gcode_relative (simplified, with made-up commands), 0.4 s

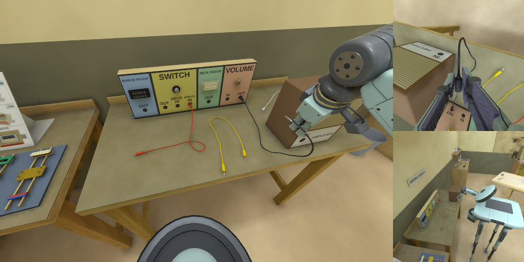R 540 -329 194, 35 -25 -90, -34 86 -37, 13. Base. Head -2 45. Camera 238 -3 484, 71 -2 -70, -3 -100 0

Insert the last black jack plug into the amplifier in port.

G91 G1 X-42.6 Y-70.7 Z-48.5 A6.5 B2.6 C-5.2 S0.0
